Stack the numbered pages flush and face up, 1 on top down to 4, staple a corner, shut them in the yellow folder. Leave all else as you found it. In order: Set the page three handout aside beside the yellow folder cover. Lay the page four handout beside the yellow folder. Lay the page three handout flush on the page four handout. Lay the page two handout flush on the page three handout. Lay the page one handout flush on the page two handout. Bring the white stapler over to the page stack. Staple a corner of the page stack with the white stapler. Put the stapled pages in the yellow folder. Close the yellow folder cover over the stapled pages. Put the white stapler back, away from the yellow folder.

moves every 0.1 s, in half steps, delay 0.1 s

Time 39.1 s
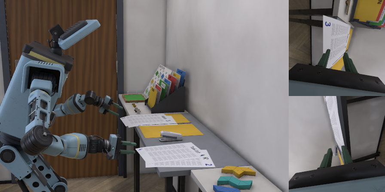C512 R490658649595512529489599496030e390623579 L461645797586546521547412503042e344648801

R527530511507500485500e484560549
R537512511505500491500
R540504511
R534498509
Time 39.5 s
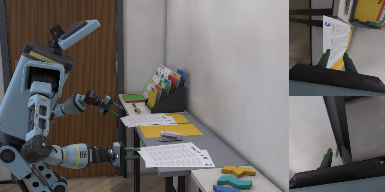C512 R496662651596504529496600499030e389632587 L461646797586547521547412503042e344648801

R521500506
R510498503
hold
R502500501
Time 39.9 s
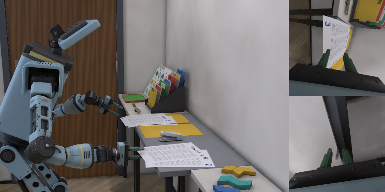C512 R500662652596504529496600499030e392634589 L461646797586547521547412503042e344648801

R500500500498500499495
hold
R500500500500500500495
R500500500500500500495
hold
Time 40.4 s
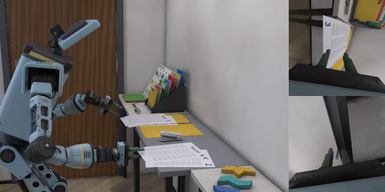C512 R500662652596504529496600499024e392634589 L461646797586547521547412503042e344648801

R500500500500500500495
hold
R500500500500500500495
hold
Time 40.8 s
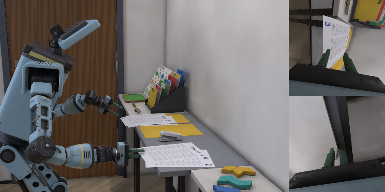C512 R500662652596504529496600499015e392634589 L461646797586547521547412503042e344648801

R500500500500500500497
hold
R500500500500500500497
hold
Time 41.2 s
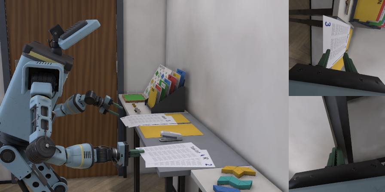C512 R500662652596504529496600499003e392634589 L461646797586547521547412503042e344648801

hold
R503492500499500504500
R504482501497500510500
R506468502495500516505e532460466
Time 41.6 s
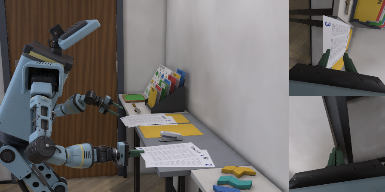C512 R500661652596505529495600499002e392634589 L461646797586547521547412503042e344648801

R505460504494500521500e546442458
R508454503493500525500
R508448503490500528500
R510442503491498531500
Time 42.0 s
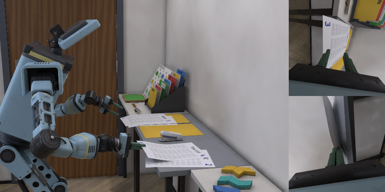C512 R502653652594520528481598495002e401623581 L461646797586547521547412503042e344648801

R518434506491498531500
R527424508491500531500
R535414510491500531500
R543406513492500529500
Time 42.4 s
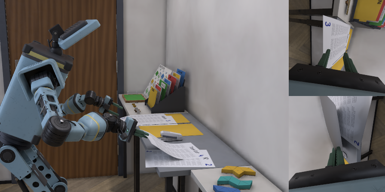C512 R506638653587541526461591488002e414607576 L461646797586547521547412503042e344648801

R549398516493498525500
R554396519494498521500
R562394521495500516500
R568394523496500512500
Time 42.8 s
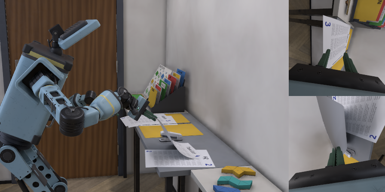C512 R517616656578558523444581484002e430599582 L461646797586547521547412503042e344648801

R570392525497500508500
R569392522499500504500
R571392520
R569394522499500502500
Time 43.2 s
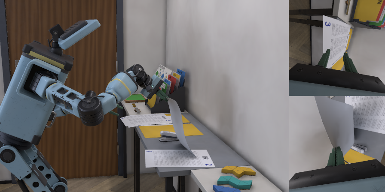C512 R532593661573564522438577482002e447592596 L461646797586547521547412503042e344648801

R561406536498502499500
R552420551501502496500
R535448576502504494500
R519472599502504491500
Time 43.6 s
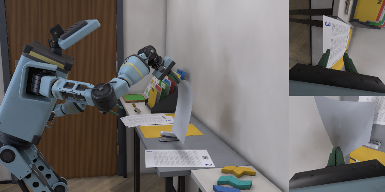C512 R545573669573564522438577482002e458580612 L461646797586547521547412503042e344648801

R509492617502506491500e524484580
R505498626503506490500
R501500628503504490500
R501500628503504490500
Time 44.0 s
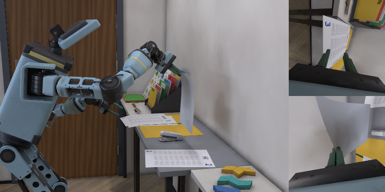C512 R548569696578559520443581485002e465575635 L461646797586547521547412503042e344648801

R502498626503506490500
R502500626502506491500
R500500625502504491500
R500502620502504491500
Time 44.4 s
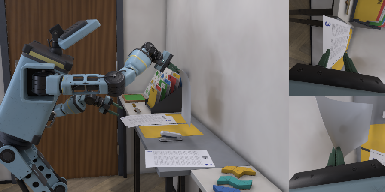C512 R549569721582554518448584488002e465573653 L461646797586547521547412503042e344648801

R498518603502504494500
R494536582
R483560548500502503500
R469576516498502509500
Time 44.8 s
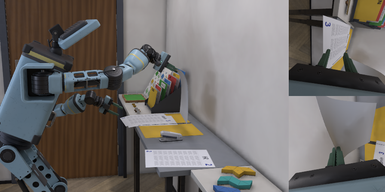C512 R548573743585550516451586490002e460570674 L461646797586547521547412503042e344648801

R448580495498500516500e510546467
R428572484496500518500
R417568483496500518500
R417570483498500516500
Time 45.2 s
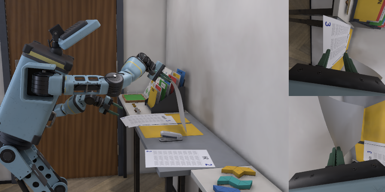C512 R537589744580558515443582490002e461580670 L462646797586547521547412503042e344648801

R430580485499500512500
R443590488498500506500
R450594489500500500500
R449592490501500496500
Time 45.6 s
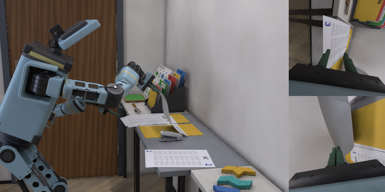C512 R522606741576564514437577489002e461593663 L461646797586547521547412503042e344648801

R443590488501500488500
R439584487502500484500e480560467
R436580488504500482500e478556470
R436578488504500482500e474556475
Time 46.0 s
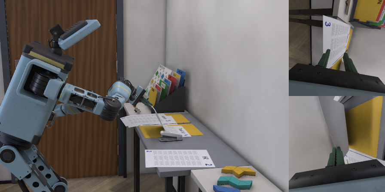C512 R510625739581557515444582490002e457607655 L461646797586547521547412503042e344648801

R443574488504500482500e472554480
R452566490503500480500e474546485
R462558493505500478500
R471552495506500477500
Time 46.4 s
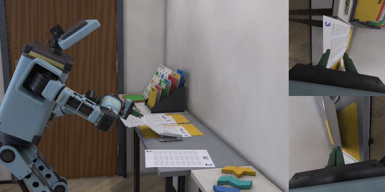C512 R497641737588545516456589492002e451618651 L461646797586547521547412503042e344648801

R477546494504502475500
R477546494504502475500
R478544495505500478500
R480540497505500478500
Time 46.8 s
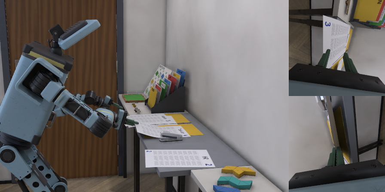C512 R490653735595526517475597495002e444628650 L461646797586547521547412503042e344648801

R484530498504500482500
R488520499503500490500e492508507
R493510499501500496500
hold
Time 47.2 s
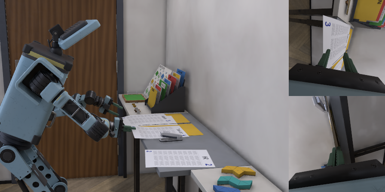C512 R487658735597515518485599498002e442630651 L461646797586547521547412503042e344648801

hold
hold
R503498500500500500514 L500508500499500494500
R503496500 L498518499500500487500
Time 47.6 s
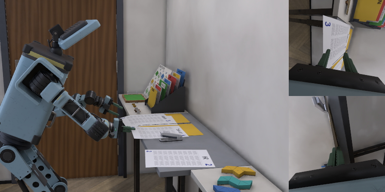C512 R487659735597514518486599498002e442630651 L462646797586546521547412503042e344648801

R501494498 L495532496503498474500
R500492500 L494544495503496464500
R500494500 L492552494502496458500
R500496500 L497550495503498457500
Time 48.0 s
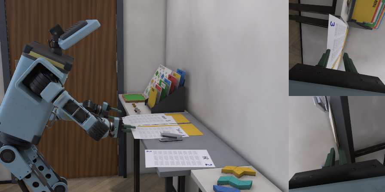C512 R487657735597514518486599498016e442630651 L461654796593527523527404502042e334649791

R494498498 L508540496503500464500
R484498498 L521528499501500476500
R468500492 L535512504501500486500
R456500485499500502514 L543500511
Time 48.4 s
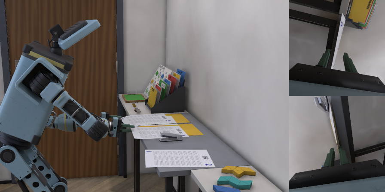C512 R485657735597514518486599498016e442630651 L463662796597505524505400501042e333652768

R459498468 L535496510
R472494445499502504500e502498453 L523498506500500500495
R493492418497504508500e510488429 L512498501
R515490400497504510500e512478407 L503498500500500500495
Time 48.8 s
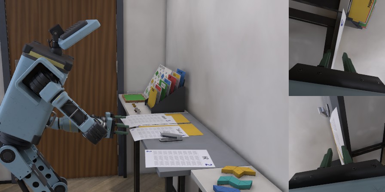C512 R478655723597518516482598496030e441631640 L470661798597503524503400500037e341654769

R528490387496506512500e509470395
R531488384496506512500e504460391 L500500500500500500495
R529488386496506512500e496454392
R531488387497504510500e489450394 L500500500500500500495
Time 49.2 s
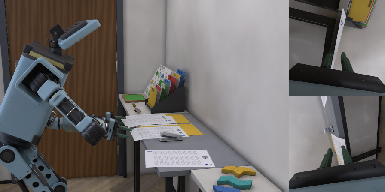C512 R484653698595528512473596494030e442623616 L470661798597503524503400500027e341654769

R531488387497504510500e483446395
R529488383496506512500e475440399 L500500500499500502495
R529486383496506512500e467434403
R532488382496506512500e459430409 L500500500500500500495
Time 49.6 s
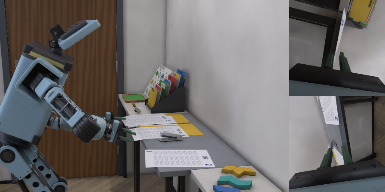C512 R489651676593535508466594493030e439613599 L470661798597504524504400501017e341654770

R532490382496506512500e453430414
R531488384496504512500e448428423 L500500500500500500497
R527490391496504512500 L500500500
R524488405495504509500 L500498500500500500497
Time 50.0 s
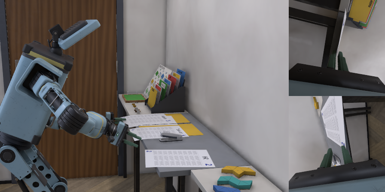C512 R496648650590543504457590491030e429598581 L470661798597504524504400501008e341654770

R517492430498504506500
R510496455499502504500 L500500500500500500497
R505498478
hold
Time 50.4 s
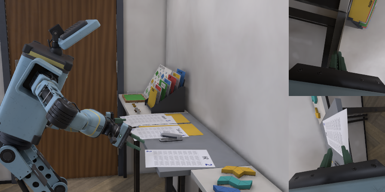C512 R499647637588547502453588491030e420589573 L470661798597504524504400501001e341654770

L500500500500498500505
R502500501
hold
hold
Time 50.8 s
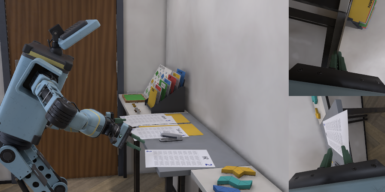C512 R499647636588547501453588491030e419589572 L470661798597504525504400501002e341654769

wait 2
L502490501499500504500
L503480502498500509500e494496559
L506462505495500519500e501490602
L509446505493500528500
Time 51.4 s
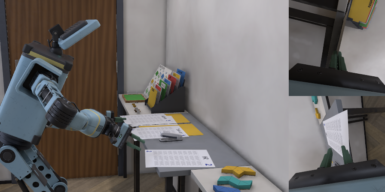C512 R499647636588547502453588491030e420589572 L470659798597507525507400502002e340654774

L512436501491502534500
L515430504490500535500
L521422506493500535500
L527416508494500533500
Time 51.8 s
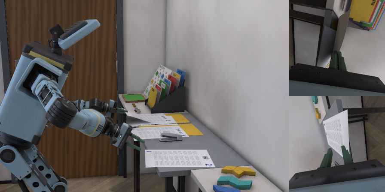C512 R499647637588547501453588491030e420589572 L473645799593530523529405508002e349650799

L537408511492500532500
L546402513492500529500
L554398515495500526500
L559394516497500520500e646438508
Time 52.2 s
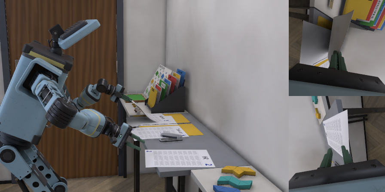C512 R499647637588547501453588491030e420589572 L481625800583551521550414513002e377643811

L563392517496500515500
L568394518497498510500
L571392520498498506500
L572392519499500504500
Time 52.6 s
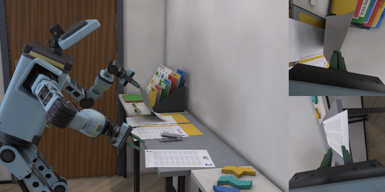C512 R499647637588547501453588491030e420589572 L496600804576562519561422515002e411622812

L572392519499500504500
L570394515
L568404501500500497500
L566422481501500496500
